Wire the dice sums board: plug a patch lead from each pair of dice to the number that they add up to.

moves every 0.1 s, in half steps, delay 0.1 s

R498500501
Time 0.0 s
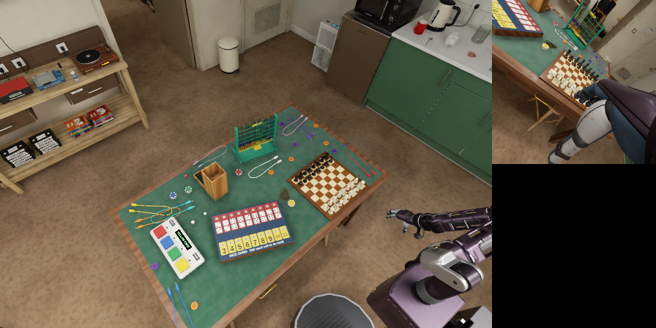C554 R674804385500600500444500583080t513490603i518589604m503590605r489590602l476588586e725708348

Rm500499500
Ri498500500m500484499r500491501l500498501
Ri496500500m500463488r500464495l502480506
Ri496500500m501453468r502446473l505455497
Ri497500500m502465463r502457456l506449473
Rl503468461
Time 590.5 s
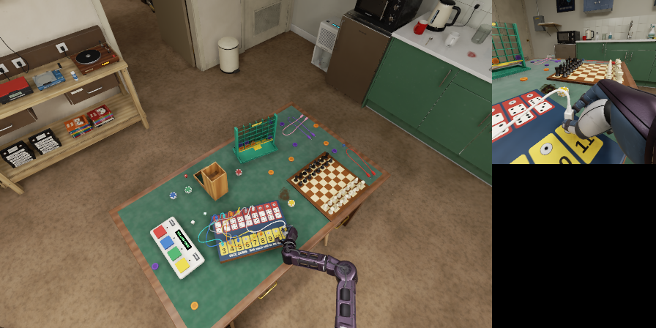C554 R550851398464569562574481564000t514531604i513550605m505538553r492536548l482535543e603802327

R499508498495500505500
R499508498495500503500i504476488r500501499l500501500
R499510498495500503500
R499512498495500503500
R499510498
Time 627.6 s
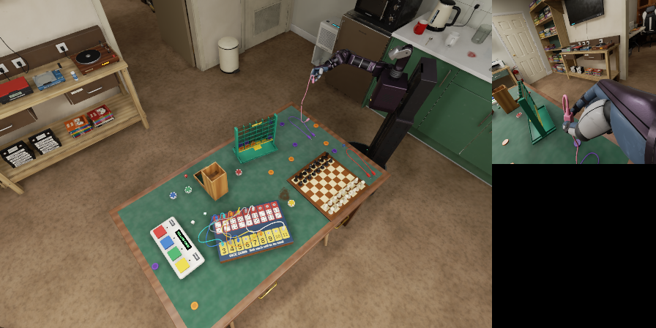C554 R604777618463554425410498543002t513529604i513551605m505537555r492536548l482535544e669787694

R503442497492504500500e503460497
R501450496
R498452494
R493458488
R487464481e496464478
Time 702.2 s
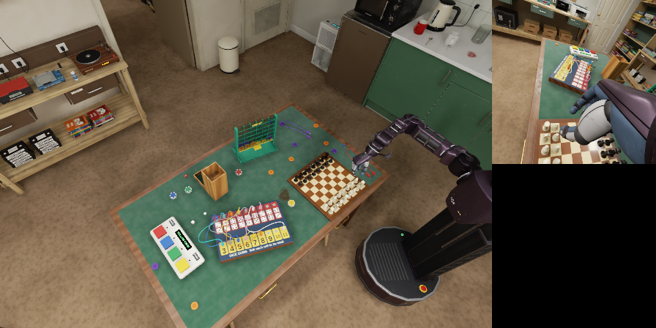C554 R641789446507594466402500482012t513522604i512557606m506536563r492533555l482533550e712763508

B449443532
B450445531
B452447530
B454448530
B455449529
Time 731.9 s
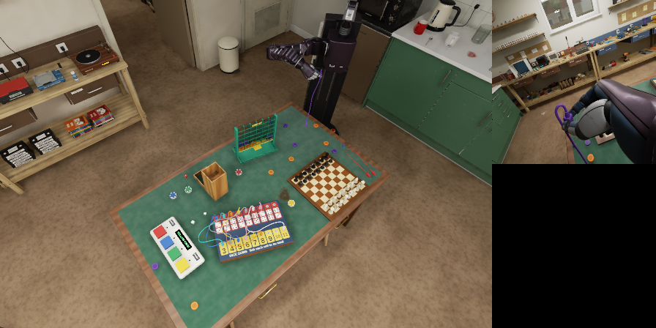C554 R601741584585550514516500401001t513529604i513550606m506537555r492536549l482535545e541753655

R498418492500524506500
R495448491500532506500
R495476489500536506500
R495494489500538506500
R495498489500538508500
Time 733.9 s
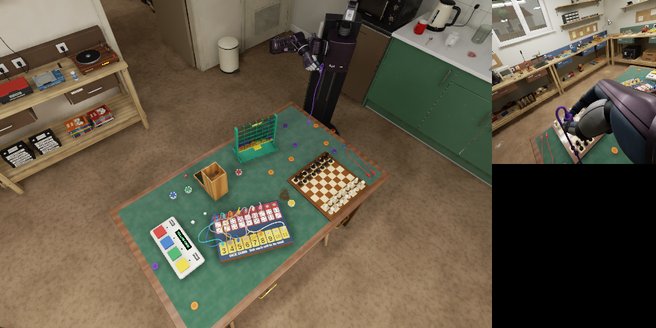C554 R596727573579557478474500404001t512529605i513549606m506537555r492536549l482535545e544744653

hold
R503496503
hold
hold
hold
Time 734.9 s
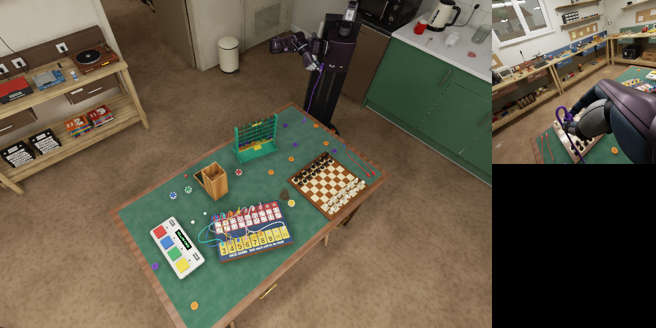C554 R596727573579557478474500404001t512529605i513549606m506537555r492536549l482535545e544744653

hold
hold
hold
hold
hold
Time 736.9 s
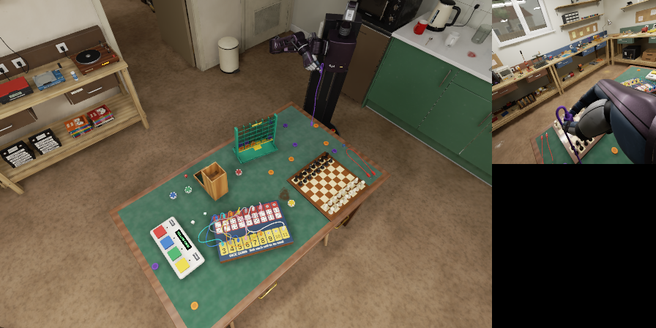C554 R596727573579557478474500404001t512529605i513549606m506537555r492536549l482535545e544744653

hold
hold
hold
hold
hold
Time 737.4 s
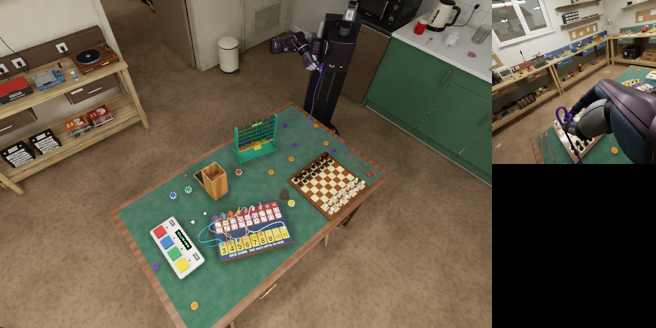C554 R596727573579557478474500404001t512529605i513549606m506537555r492536549l482535545e544744653

hold
hold
hold
hold
hold
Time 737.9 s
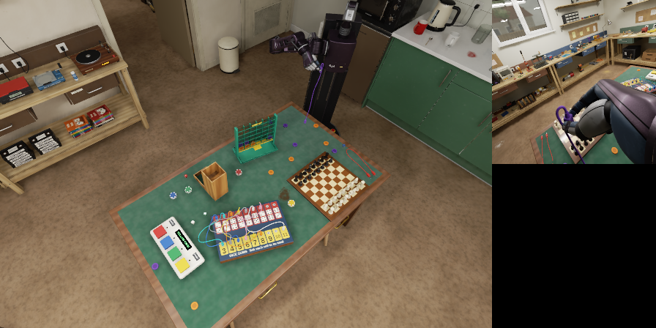C554 R596727573579557478474500404001t512529605i513549606m506537555r492536549l482535545e544744653

hold
hold
hold
hold
hold
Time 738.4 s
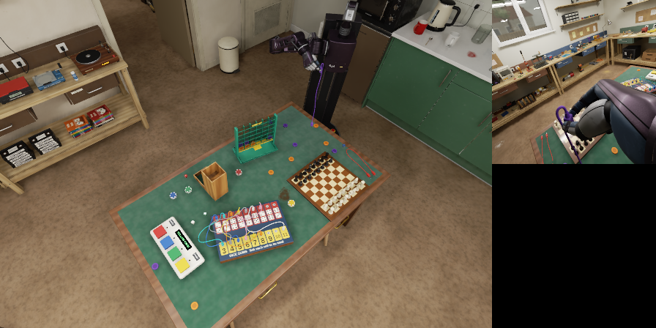C554 R596727573579557478474500404001t512529605i513549606m506537555r492536549l482535545e544744653

hold
hold
hold
hold
hold
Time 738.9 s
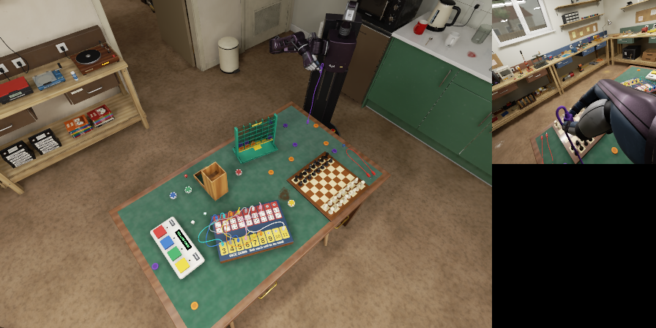C554 R596727573579557478474500404001t512529605i513549606m506537555r492536549l482535545e544744653

hold
hold
hold
hold
B500502499
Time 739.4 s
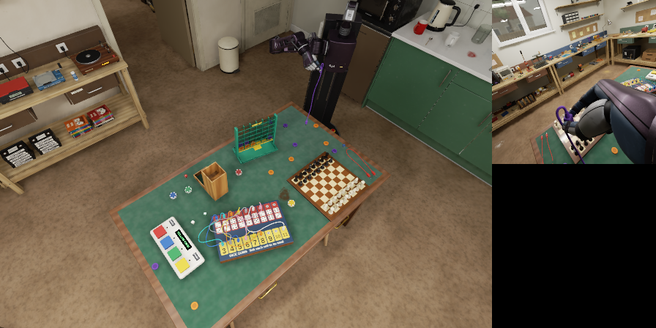C554 R596727573579557478474500404001t512529605i513549606m506537555r492536549l482535545e544744653

B501506497
B501510495
B502515493
R506500500 B502519491
B503523488
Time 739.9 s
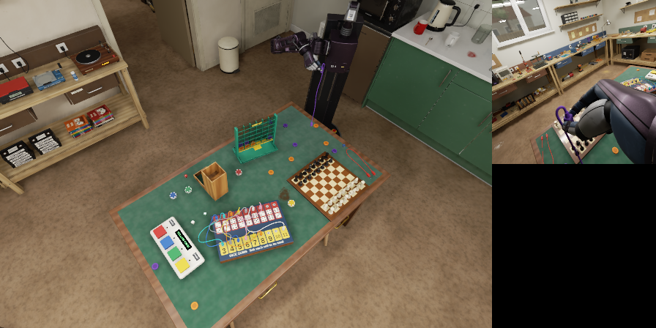C554 R598727573579557477472500404001t512529605i513549606m506537555r492536549l482535545e547743654

B503527487
B504531485
B505535483
B506539480
B506542479
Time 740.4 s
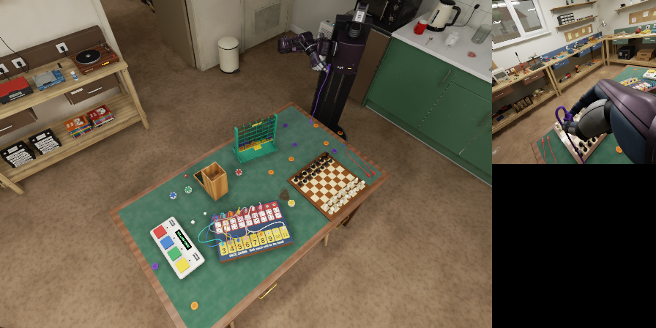C554 R606727572577557473468500405001t512529605i513549606m506537555r492536549l482535545e559744655

B506545478
B506549476
B507552474
B508556472
B509559471
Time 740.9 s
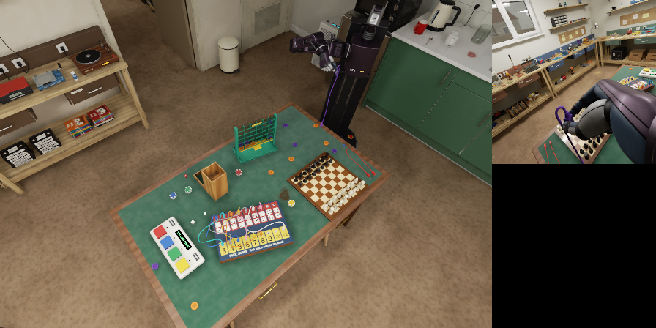C554 R619727569575557467460500408001t512529605i513549606m506537555r492536549l482535545e579744656

B509561470
B509564468
B510566467
B510568466
B511571464
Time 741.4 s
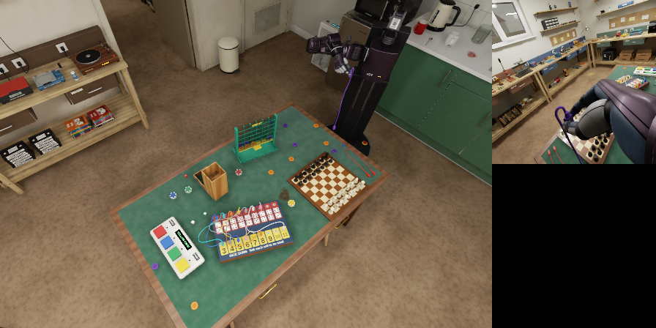C554 R637727563570557458449500414001t512529605i513549606m506537555r492536549l482535545e611744654

B511572464
B511574463
B511576463
B512577462
B512578462
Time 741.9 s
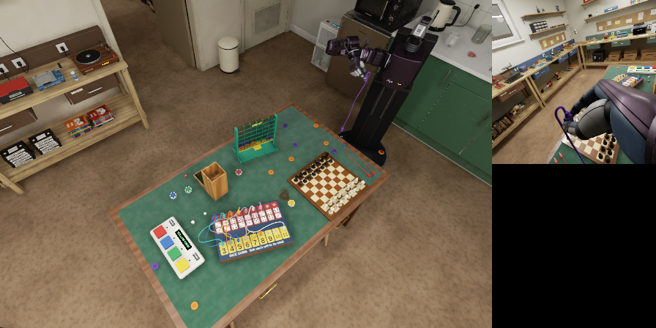C554 R655727555565557450439500421001t512529605i513549606m506537555r492536549l482535545e636744649

B512579461
B512580460
B512579460
B513581460
B513580460
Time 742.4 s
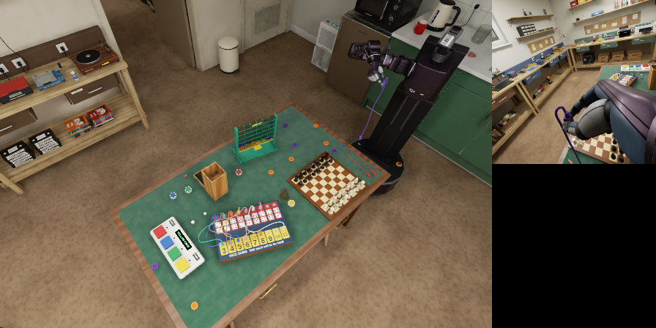C554 R675727542557557441428500431001t512529605i513549606m506537555r492536549l482535545e675744637

B512579461
B512579461
B512579461
B512577461
B511576462
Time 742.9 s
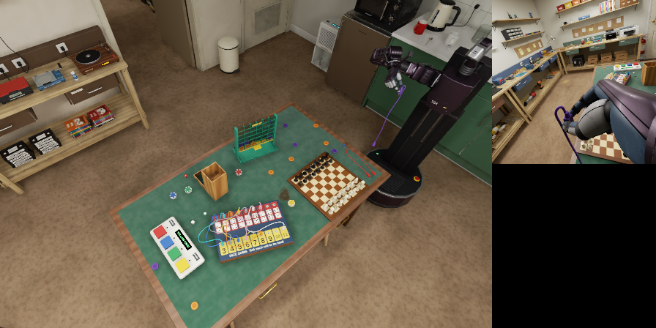C554 R693727527548557433419500442001t512529605i513549606m506537555r492536549l482535545e705744621

B511575463
B511573464
B511572464
B511570465
B510567467
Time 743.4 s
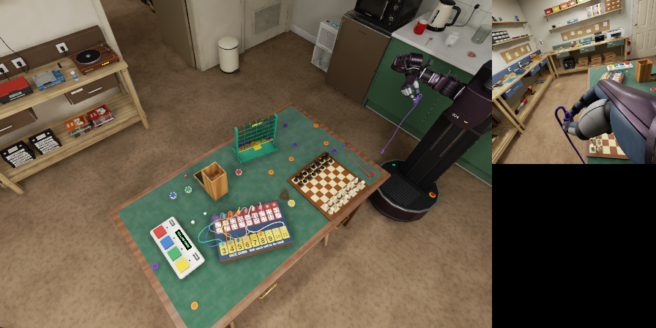C554 R707727511539557428412500453001t512529605i513549606m506537555r492536549l482535545e731744603

B510566467
B509562469
B509560470
B508556472
B507554473
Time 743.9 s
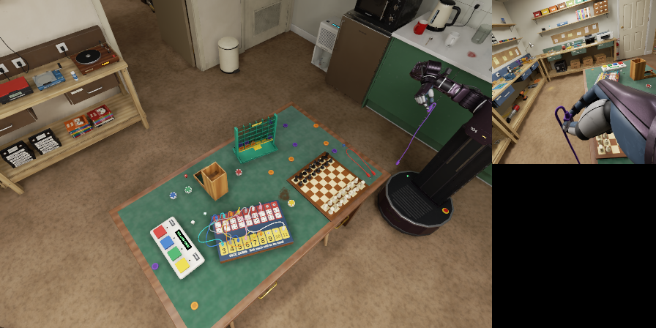C554 R716727498531557424408500462001t512529605i513549606m506537555r492536549l482535545e747744589

B507550475
B507547477
B506543479
B505541480
B505537482
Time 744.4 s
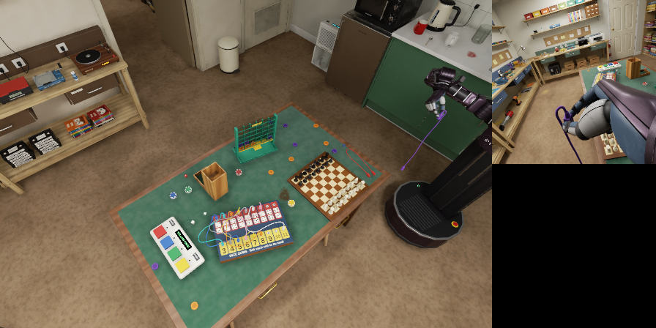C554 R723727485524557422404500471001t512529605i513549606m506537555r492536549l482535545e764744571

B504533484
B504528486
B503524488
B503520489
B502517492
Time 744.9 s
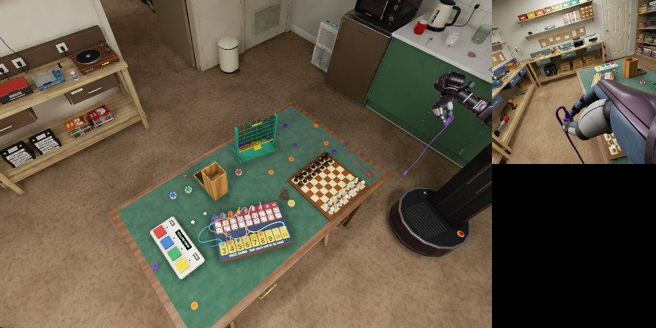C554 R726727477520557421403500476001t512529605i513549606m506537555r492536549l482535545e771744563

B501513494
B501508496
R504498499
hold
hold
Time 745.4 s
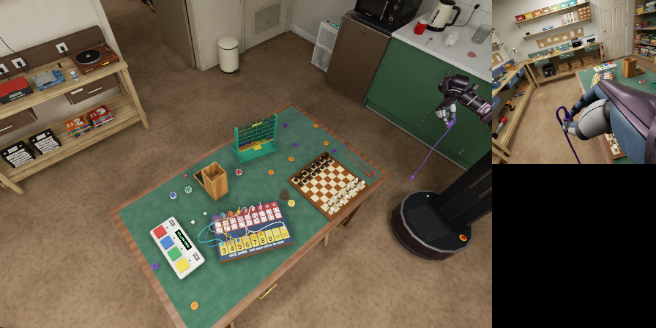C554 R728727474518558420403500478001t512529605i513549606m506537555r492536549l482535545e774744559

hold
hold
hold
hold
hold
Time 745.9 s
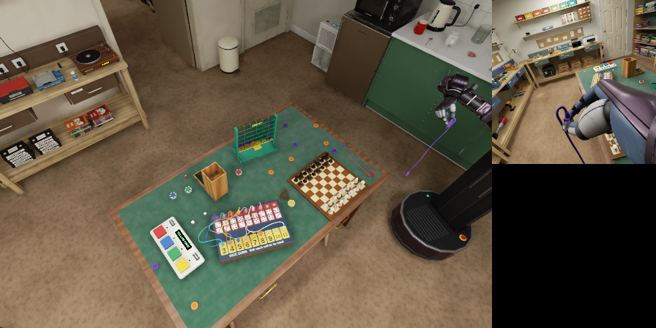C554 R728727475518557420403500478001t512529605i513549606m506537555r492536549l482535545e774744559

hold
B503502499
B506506497
B509509495
B512512494
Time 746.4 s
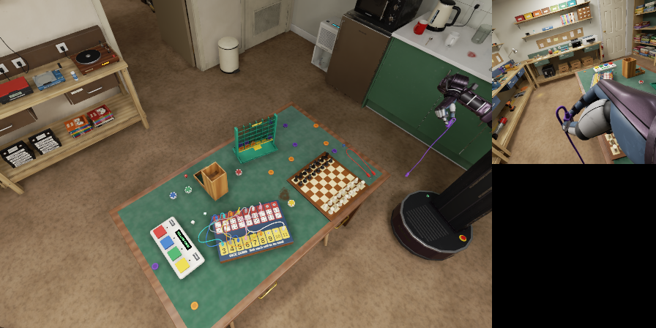C554 R727727475518557420402500478001t512529605i513549606m506537555r492536549l482535545e773744558

B516515493
B520518492
R499500498 B523521490
B526523488
B528526487
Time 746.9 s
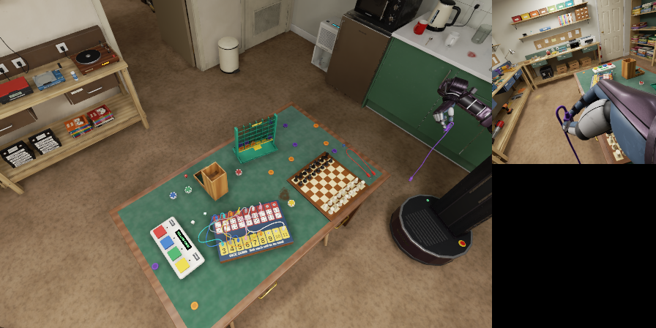C554 R721727466516557420402500481001t512529605i513549606m506537555r492536549l482535545e769744548

B531529485
B534531484
B538534483
B540536482
B542538481
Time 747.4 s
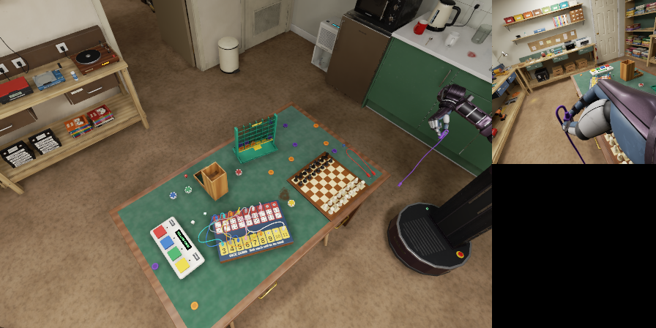C554 R709727454511557419401500486001t512529605i513549606m506537555r492536549l482535545e761744532

B545540479
B547543479
B549545478
B550546477
B553547475
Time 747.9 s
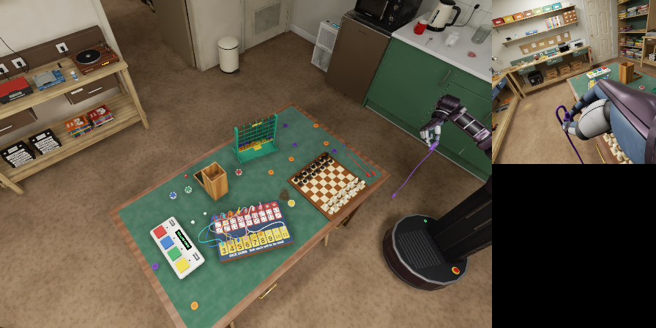C554 R694727439506557418400500493001t512529605i513549606m506537555r492536549l482535545e752744515

B555549475
B557550475
B558552474
B557551474
B559553473
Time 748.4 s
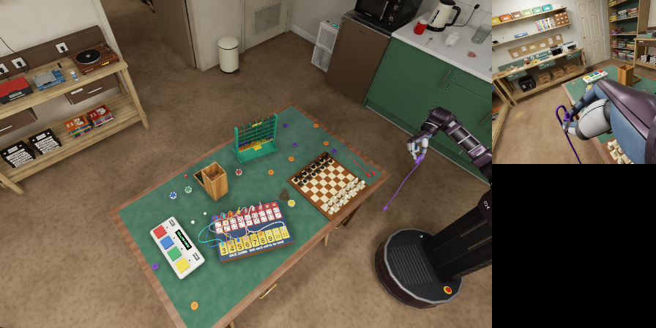C554 R672727422498558418400500502001t512529605i513549606m506537555r492536549l482535545e737744492

B560553473
B560554473
B560553473
B561554472
B560554472
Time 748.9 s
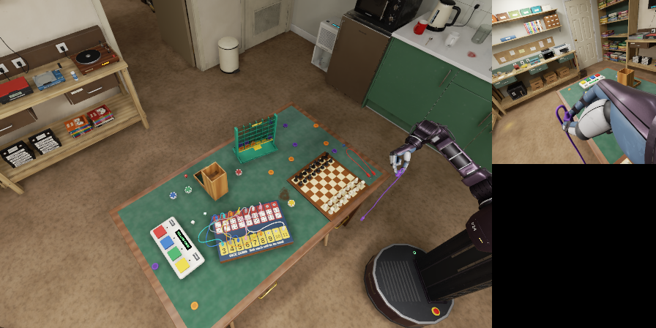C554 R647727405490557419401500512001t512529605i513549606m506537555r492536549l482535545e719744469

B559553473
B559553474
B559552474
B557551474
B557551474
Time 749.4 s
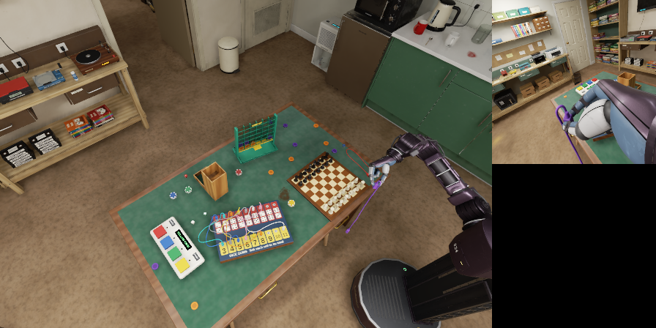C554 R621727390483558420402500521001t512529605i513549606m506537555r492536549l482535545e698744448

B554549475
B553548476
B551546477
B550545477
B547542478
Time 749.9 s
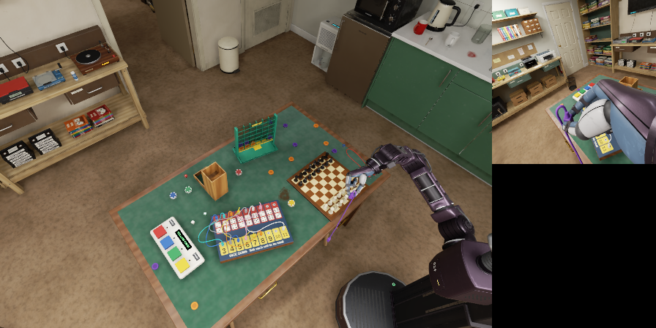C554 R596727380476557422404500530001t512529605i513549606m506537555r492536549l482535545e678744430

B545540480
B543539481
B540537482
B538535482
B535532484
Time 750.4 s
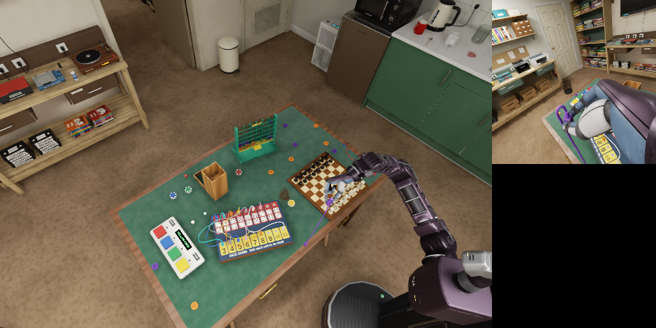C554 R574727373470557424407500536001t512529605i513549606m506537555r492536549l482535545e660744416

B532529485
B529526487
B526524488
B523521490
B520518491
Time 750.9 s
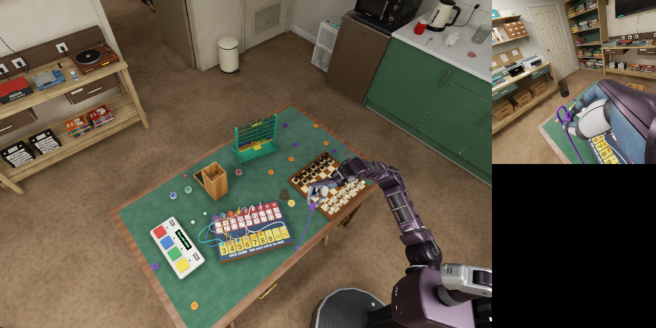C554 R558727369466557425409500541001t512529605i513549606m506537555r492536549l482535545e647744408

B516515492
B513512494
B510509495
B506506497
hold
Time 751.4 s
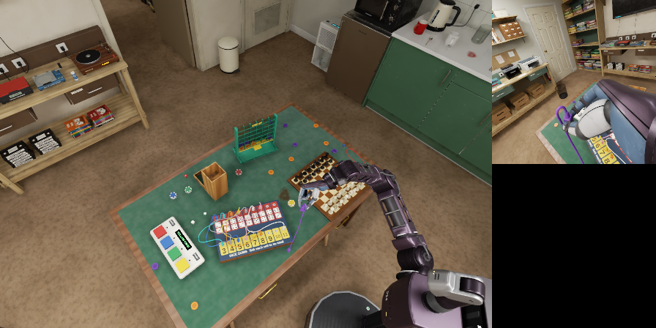C554 R550727367464557426410500544001t512529605i513549606m506537555r492536549l482535545e639744403

hold
hold
hold
hold
hold
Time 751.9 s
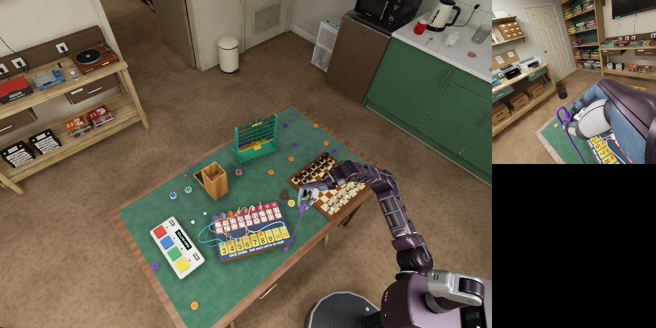C554 R550727367464557426410500544001t512529605i513549606m506537555r492536549l482535545e639744403

hold
hold
hold
hold
hold
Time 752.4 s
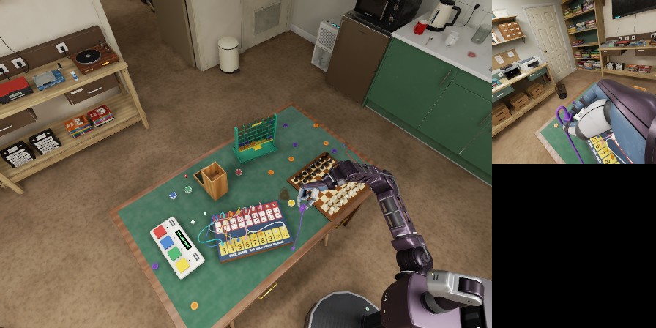C554 R550727367464557426410500544001t512529605i513549606m506537555r492536549l482535545e639744403

hold
hold
hold
hold
hold
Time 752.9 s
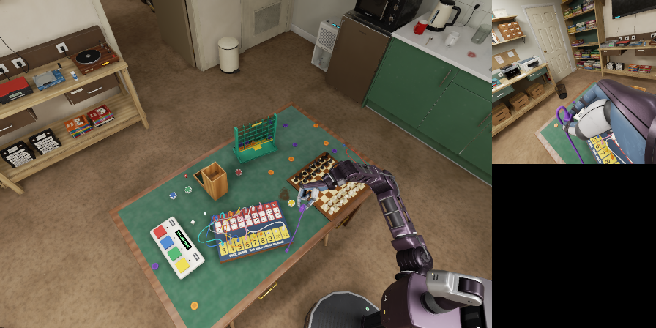C554 R550727367464557426410500544001t512529605i513549606m506537555r492536549l482535545e639744403

hold
hold
hold
hold
hold
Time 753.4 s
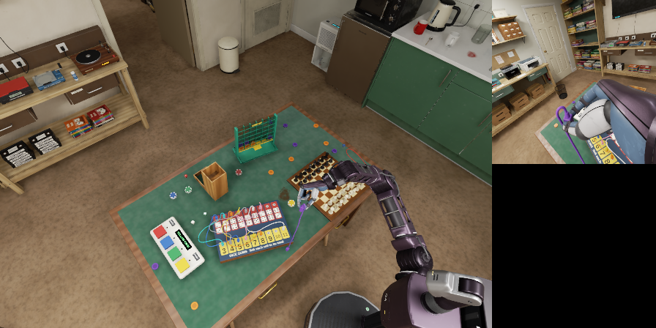C554 R550727367464557426410500544001t512529605i513549606m506537555r492536549l482535545e639744403

hold
hold
hold
hold
hold
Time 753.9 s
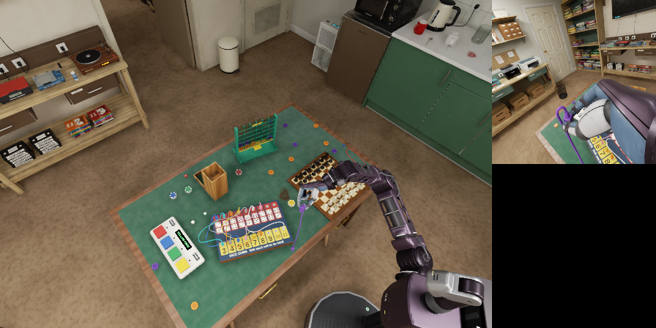C554 R550727367464557426410500544001t512529605i513549606m506537555r492536549l482535545e639744403

hold
hold
hold
hold
hold
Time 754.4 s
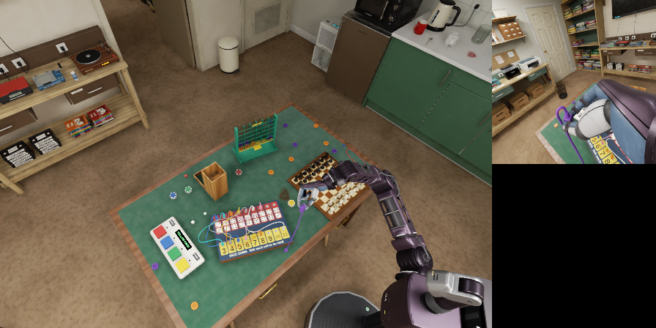C554 R550727367464557426410500544001t512529605i513549606m506537555r492536549l482535545e639744403

hold
hold
hold
R499502511504500499500
R496504524507500496500
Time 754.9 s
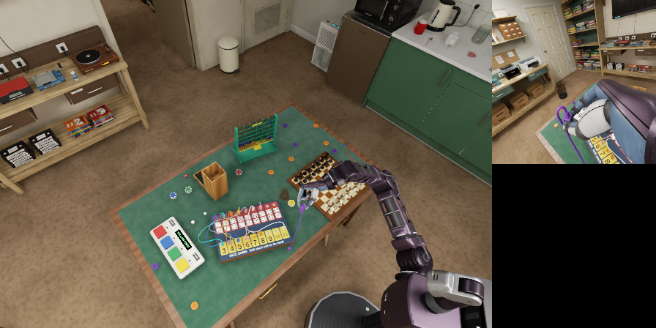C554 R550727367464557426410500544001t512529605i513549606m506537555r492536549l482535545e639744403

R492508539511500495500
R490512546512500493500
R490520548514500492500
R491530544515500494500t501508498i502490497
R492548533t501507498i502491497
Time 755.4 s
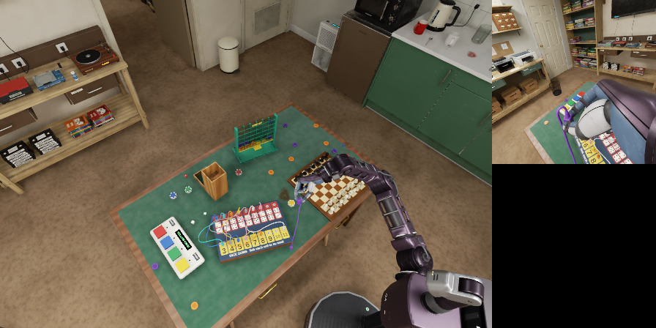C554 R548730376467565431410500544001t512529605i513549606m506537555r492536549l482535545e637743403

R495562526
R495562528
R493548537
R489532542
R487522545
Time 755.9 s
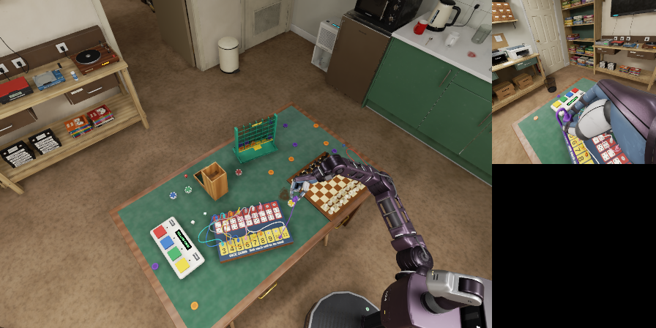C554 R547742385468568434410500543001t512528605i514548606m506537555r492536549l482535545e639749405

R489514536t502509497
R491514527i500493498
R493512512
R494512502t501508498
hold
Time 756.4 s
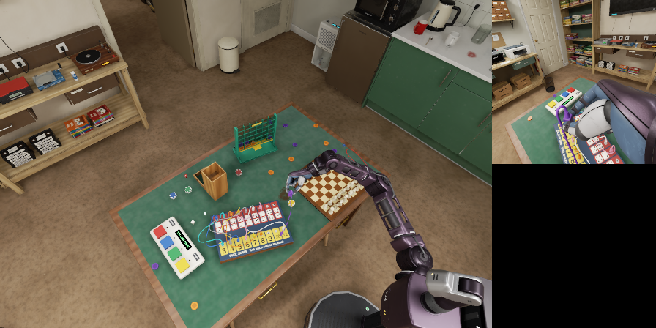C554 R544747393468568434410500544001t513529604i513549606m506537555r492536549l482535545e637751404

R497502497t501507498i502491497
hold
hold
R501500496
hold
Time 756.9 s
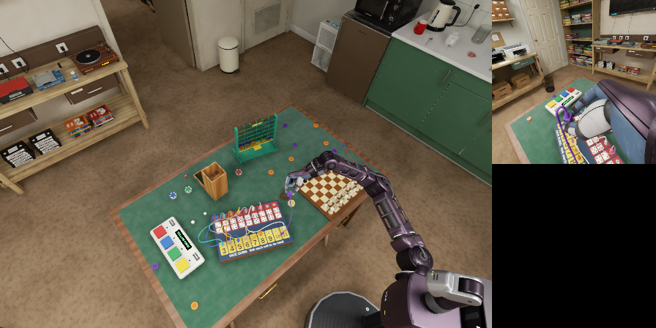C554 R543748393468568434410500544001t513529604i514549606m506537555r492536549l482535545e637752404

hold
hold
hold
R477498483e484490494
R450498470
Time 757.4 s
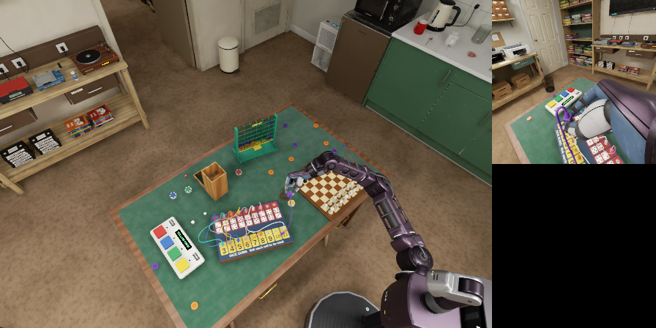C554 R543748393468568434410500544001t513529604i514549606m506537555r492536549l482535545e637752404

R430500457
R427504453
R432508454
R438508454500502500500
R442510455
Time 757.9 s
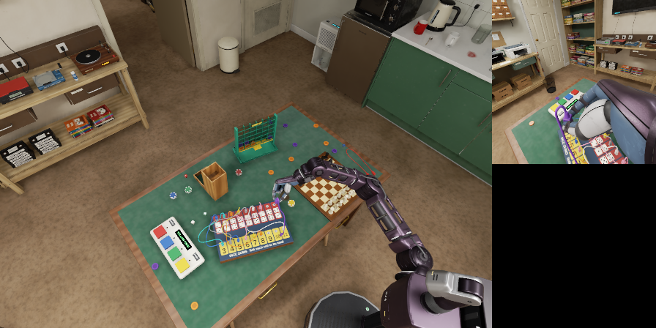C554 R527749384468568434410500543001t513529604i514549606m506537555r492536549l482535545e622749398

R442512455
R446526467500504500500
R449544479500508500500
R456566497500512500500
R463580510501514502500e489530497
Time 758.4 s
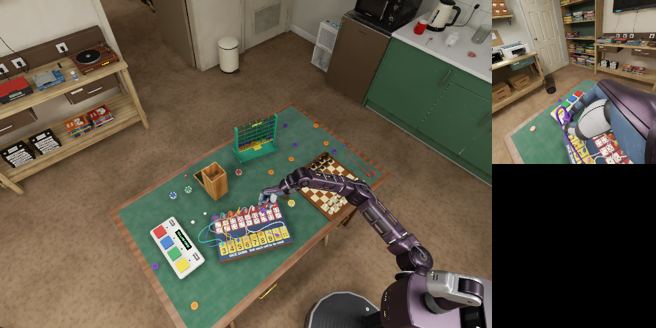C554 R515754377467568435411501546001t513529604i514549606m506537555r492536549l482535545e613750394

R468588519501516502500
R473592524500520500500
R487596528500524500500
R502600537500528500500
R523602546500532500500
